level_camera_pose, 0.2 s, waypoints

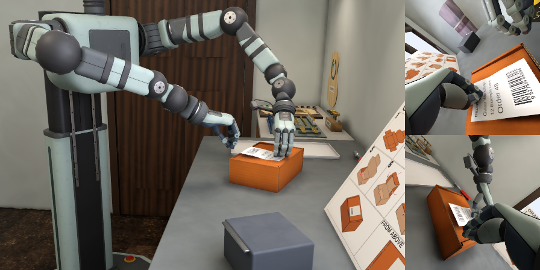R 74 281 1020, 32 93 17, 93 -34 10, 0, tips 12 36 105, 18 43 106, 3 43 105, -11 43 102. L 210 309 1019, -7 99 -14, 5 15 99, 0, tips 12 -40 103, 19 -41 105, 4 -39 103, -11 -42 102. Base. Camera 390, 0 25 97, 100 -1 0
R519570505532593517593466510000t500500500i500500500m500500500r500500500 L552577505493599486505515599000t500500500i500500500m500500500r500500500 B500500500

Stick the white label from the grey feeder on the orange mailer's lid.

R520571502517598513595480523000t501508497i499494498m500498499 L552579505492599487505514599000t503484492i497511494m500502499
